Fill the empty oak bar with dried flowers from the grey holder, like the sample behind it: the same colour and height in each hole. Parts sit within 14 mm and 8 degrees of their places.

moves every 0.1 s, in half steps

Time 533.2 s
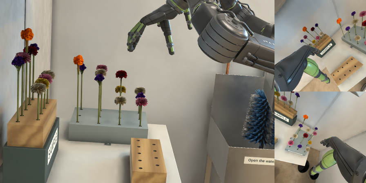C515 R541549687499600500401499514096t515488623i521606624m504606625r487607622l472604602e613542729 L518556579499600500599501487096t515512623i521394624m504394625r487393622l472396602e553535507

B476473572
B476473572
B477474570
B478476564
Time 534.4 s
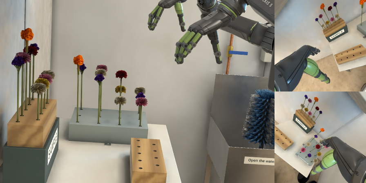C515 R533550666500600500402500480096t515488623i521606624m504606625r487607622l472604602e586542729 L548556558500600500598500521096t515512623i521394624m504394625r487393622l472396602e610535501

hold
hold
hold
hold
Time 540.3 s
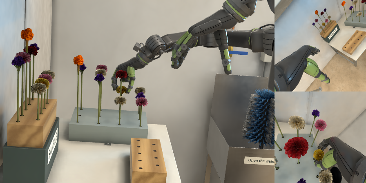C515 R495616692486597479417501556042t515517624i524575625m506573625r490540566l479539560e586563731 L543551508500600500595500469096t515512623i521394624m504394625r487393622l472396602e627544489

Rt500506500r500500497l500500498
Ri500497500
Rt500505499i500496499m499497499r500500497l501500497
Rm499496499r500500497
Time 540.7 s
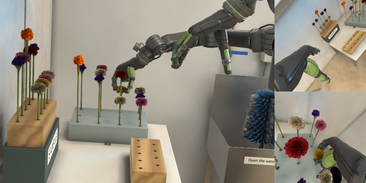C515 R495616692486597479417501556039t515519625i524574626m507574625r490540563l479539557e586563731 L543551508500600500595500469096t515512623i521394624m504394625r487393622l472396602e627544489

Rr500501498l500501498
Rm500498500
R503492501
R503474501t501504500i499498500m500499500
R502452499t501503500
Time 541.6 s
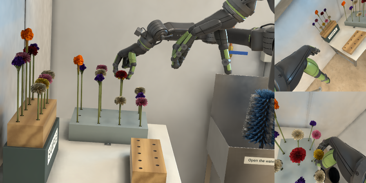C515 R495600691486597478417501556038t515519624i524573626m506572625r490541562l479540556e586559731 L543551508500600500595500469096t515512623i521394624m504394625r487393622l472396602e627544489

R525434470
R537434449
R538436426r500500501l500500501
R530440415498500501500m501500500
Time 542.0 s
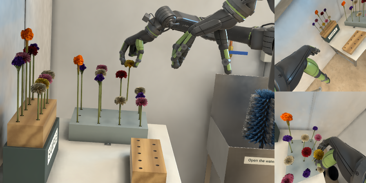C515 R502586681486597479417501556038t515519624i524573626m506572625r490541563l479539557e584555729 L543551508500600500595500469096t515512623i521394624m504394625r487393622l472396602e627544489

R518450405 L502498499
R509458400500498500500e446476444
R505468395t500501500m499500500
R505478395
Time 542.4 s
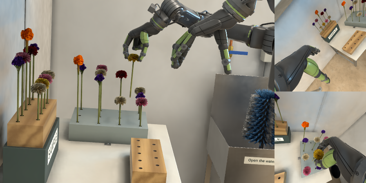C515 R504577659486597478417500556038t515519624i524573626m507573625r490541564l478539558e573551718 L543551508500600500595500469096t515512623i521394624m504394625r487393622l472396602e627544489

R510492393
R518504394498500501500t500502500
R526514397
R532522400
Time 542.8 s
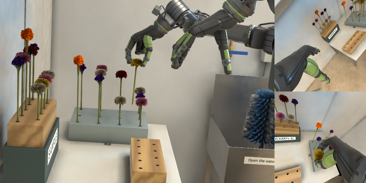C515 R508578635485596478417500556038t515519625i524573626m506573625r490541564l478539558e563550702 L543551508500600500595500469096t515512623i521394624m504394625r487393622l472396602e627544489

R535526403
R536528405499500503500
R538530404e480498421
R539530406e484490417
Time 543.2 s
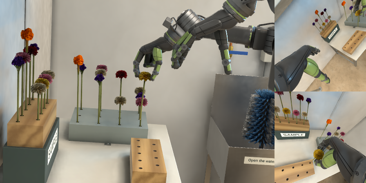C515 R515584613484596477417500556038t515519625i524573626m506573625r490541564l478539558e558551685 L543551508500600500595500469096t515512623i521394624m504394625r487393622l472396602e627544489

R537528407e489492412
R537530407e494488410
R537530411e499492411
R536526418e504504416
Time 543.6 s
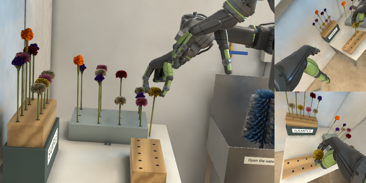C515 R522590595484596478417500556038t515519625i524573626m506573625r490541564l478539558e556548665 L543551508500600500595501469096t515512623i521394624m504394625r487393622l472396602e627544489

R529524440e504518436
R520522459e505514455
R510520480e503514474
R505516496e501514488
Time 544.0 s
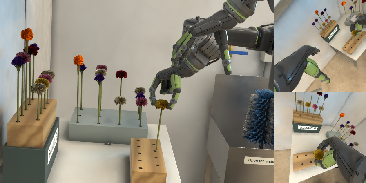C515 R527596582485596478417500556038t515519625i524573626m506573625r490541564l478539558e557551655 L543551508499600500595501469096t515512623i521394624m504394625r487393622l472396602e627544489

R501506502e501504493
R502506504
R502500504
hold
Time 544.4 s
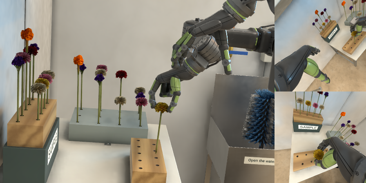C515 R527599582485596477417500556038t515519625i524573626m506573625r490541564l478539558e557552655 L543551508500600500595500469096t515512623i521394624m504394625r487393622l472396602e627545489

hold
hold
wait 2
R501500506
hold
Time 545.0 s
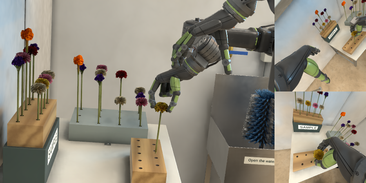C515 R527599582485596477417500556038t515519625i524573626m506573625r490541564l478539558e557552655 L543551508500600500595501469096t515512623i521394624m504394625r487393622l472396602e627544489

R502498504
hold
hold
R505506497
R509512496
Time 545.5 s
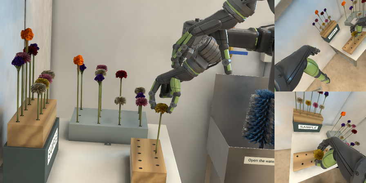C515 R528600581485596477417500556038t515519625i524573626m506573625r490541564l478539558e557552655 L543551508500600500595501469096t515512623i521394624m504394625r487393622l472396602e627544489

R506512499
R502510504
R500510504
R501510506
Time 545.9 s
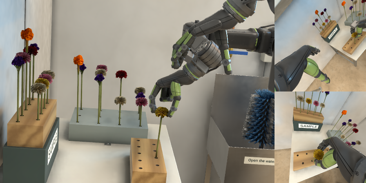C515 R528603581485596477417500556038t515519625i524573626m506573625r490541564l478539558e557554654 L543551508500600500595501469096t515512623i521394624m504394625r487393622l472396602e627544489

R500508504
R500504504
R501500502
hold
hold
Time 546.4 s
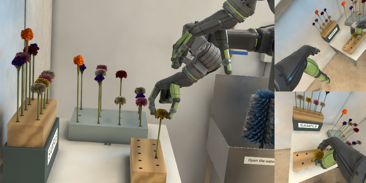C515 R527604582485596477417500556038t515519625i524573626m506573625r490541564l478539558e557555655 L543551508500600500595501469096t515512623i521394624m504394625r487393622l472396602e627544489

R502498504
R502500504
R500508504499500498500
R500520504
R499530503499500498500
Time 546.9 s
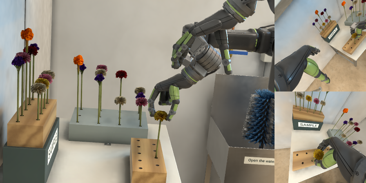C515 R527606582485596477417501556038t515519625i524573626m506573625r490541564l478539558e557556655 L543551508500600500595501469096t515512623i521394624m504394625r487393622l472396602e627544489

R499536503499500498500
R501538502
R502536504
R502526504
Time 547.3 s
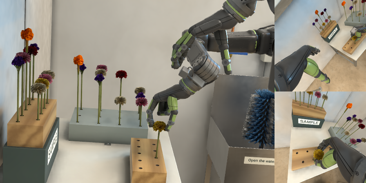C515 R527615582486596477417502556038t515519625i524573626m506573625r490541564l478539558e557560655 L543551508500600500595501469096t515512623i521394624m504394625r487393622l472396602e627544489

R502516504t500501500
Ri500499500
R503502501t500499500i500501500m500501500
R501498502t500496500i500504500m500504500
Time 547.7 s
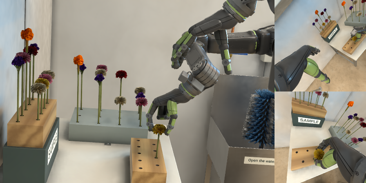C515 R527617582486596477417502556038t515519625i524573626m506573625r490541564l478539558e557562655 L543551508500600500595501469096t515512623i521394624m504394625r487393622l472396602e627544489

Rt500494500i500506500m500506500
Ri500505500r500500501l500500501
Rt500498500
Rr500500502
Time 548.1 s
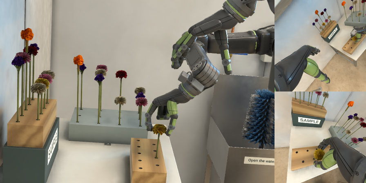C515 R527617582486596477417502556050t515514625i524579626m506579625r490541564l478539559e557562655 L543551508500600500595501469096t515512623i521394624m504394625r487393622l472396602e627544489

R504494503t500499500i500502500m500502500r500499501l501500501
R506476508r500499501
R507454514t500499500
R507440519502502499500
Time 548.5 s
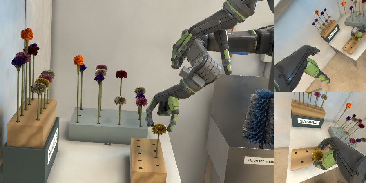C515 R528612583486596477417502556052t515513625i524581626m506581625r490540566l479539559e557559656 L543551508500600500595500469096t515512623i521394624m504394625r487393622l472396602e627544489

R504436522504502500500
R496448533508500503500
R486466549511500504500
R474480570512500503500
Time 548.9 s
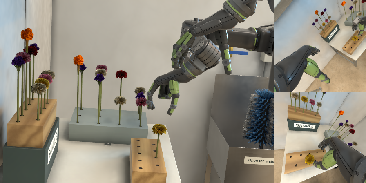C515 R526602590485597482418497556052t515513625i524581626m506581625r490540566l479539559e556552661 L543551508499600500595501469096t515512623i521394624m504394625r487393622l472396602e627544489

R465488588515502504500e497490559
R460496597518502505500e499496558
R457504599518502505500
R456508597516502506500
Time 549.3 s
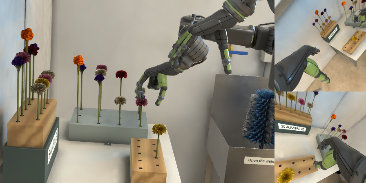C515 R517601611481598495418488557052t515513625i524581626m506581625r490540566l479539559e556550675 L543551508500600500595500469096t515512623i521394624m504394625r487393622l472396602e627544489

R458506596515500504500
R458506598515500504500
R457506599516502506500
R458508593513502505500
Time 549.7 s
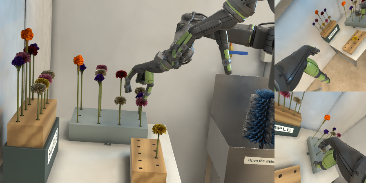C515 R508603630479598505419480555052t515513625i524581626m506581625r490540566l479539559e559549688 L543551508500600500595501469096t515512623i521394624m504394625r487393622l472396602e627544489

R462508587511502504500
R470506570
R479502552503500501500
R487500533
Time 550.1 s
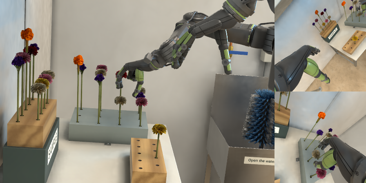C515 R500605648477597511420475554052t515513625i524581626m506581625r490540566l479539559e562549698 L543551508500600500595501469096t515512623i521394624m504394625r487393622l472396602e627544489

R493500521
R497500512
R499500507
hold
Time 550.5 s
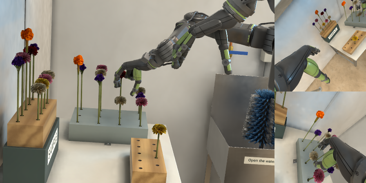C515 R498605651477597512420474554052t515513625i524581626m506581625r490540566l479539559e562549700 L543551508500600500595501469096t515512623i521394624m504394625r487393622l472396602e627544489

hold
hold
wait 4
R499512503
R495528504
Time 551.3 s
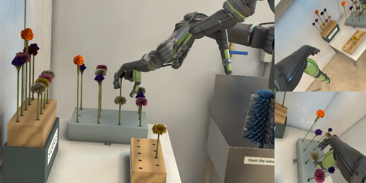C515 R498607651477597512420474554052t515513625i524581626m506581625r490540566l479539559e562550700 L543551508499600500595501469096t515512623i521394624m504394625r487393622l472396602e627544489

R494534505
R493532508502500499500t500502500i500499500m500499500
R495530507t500501500
R495524504
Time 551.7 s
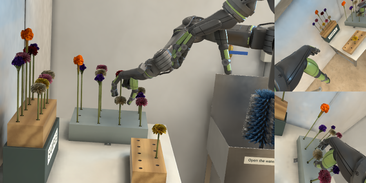C515 R496614652478597513420474554051t515514625i524580626m506580625r490540566l479539559e562554698 L543551508500600500595500469096t515512623i521394624m504394625r487393622l472396602e627544489

R497516504
R500508504
hold
hold
Rt500505500i500495500m500495500
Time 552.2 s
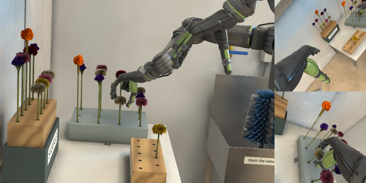C515 R496616652477597513420474554051t515514625i524580626m506580625r490540566l479539559e561555698 L543551508500600500595501469096t515512623i521394624m504394625r487393622l472396602e627544489

hold
Rt500505500i500494500m500495500
Rt500504500i500494500m500495500
Rt500499500i500494500m501500500
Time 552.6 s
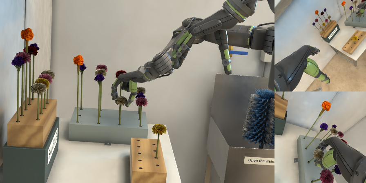C515 R496616652477597513420474554041t515518625i524573626m506574626r490540566l479539559e561555698 L543551508500600500595501469096t515512623i521394624m504394625r487393622l472396602e627544489

Rt500504499i500499499m500499499
Rt500506499r500500498l500500498
Rt500508499i499499500m500497500r500500497
Rt500506499m500497500r500500497l500500497
Ri500496500r500500497
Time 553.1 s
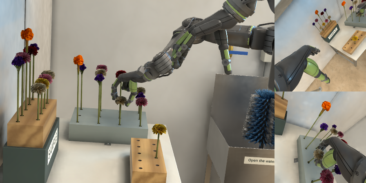C515 R496616652477597513420474554040t515519624i523574626m506574625r490540563l479539557e561555698 L543551508500600500595500469096t515512623i521394624m504394625r487393622l472396602e627544489

Rr500501498l500501498
R503496501
R503478501t501503500i499498500
R501456502m500498500
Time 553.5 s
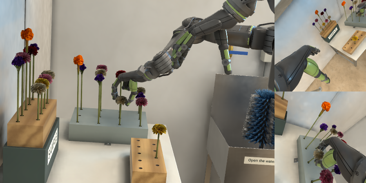C515 R496615652477597513420474554039t515519624i524572626m506574625r491541561l479540555e562554698 L543551508500600500595500469096t515512623i521394624m504394625r487393622l472396602e627544489

R501440502t501502500r499500501l500499501
R501432502t500502500i500499500m500499500
R504432500499496498500i500499499r500500501
R507438497499494498500r500500501l501500501
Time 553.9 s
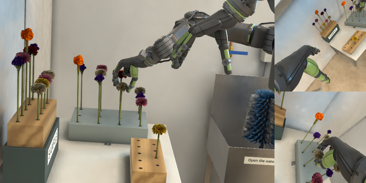C515 R496601652478597512419475553039t516519625i523572626m506573626r490541562l478539556e563548700 L543551508500600500595501469096t515512623i521394624m504394625r487393622l472396602e627544489

R515452484498492501500r500500501
R525466470498488501500r500500501
R540480450500484500500l500500501
R552488433500480500500
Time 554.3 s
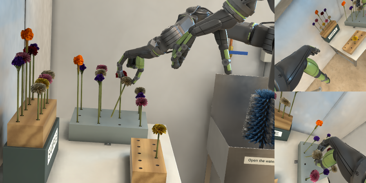C515 R501593645477597509415475546037t516520625i523572625m506573626r490541563l479539557e563544700 L543551508500600500595500469096t515512623i521394624m504394625r487393622l472396602e627544489

R558496423500478500500t500501500i500499501
R562502421498478501500t499505500i500497501m500495500r500500503l500500502
R553504435498484501500i500495500
R525502470500492500500t500505500i500493500m500495500
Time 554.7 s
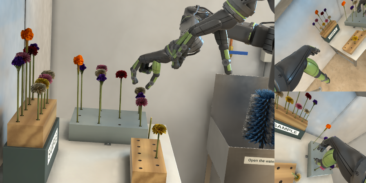C515 R513594628475597505409474533029t515524625i523569626m506569626r490540566l478539559e561543693 L543551508500600500595501469096t515512623i521394624m504394625r487393622l472396602e627544489

Rt500505500i500494500m500495500
R500498504t500505500i500494500m500495500
R502498504t500505500i500493500m500494500
Rt500505500i500494500m500494500
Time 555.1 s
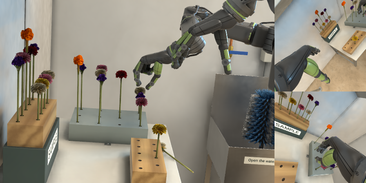C515 R514594628475597505409474532018t515530625i523562626m506563626r490541566l478539560e560543693 L543551508500600500595500469096t515512623i521394624m504394625r487393622l472396602e627544489

Rt500505500i500493500m500494500
Rt500505500i500493500m500494500
Rt500505500i500494500m500494500
Rt500505500i500496499m500494500
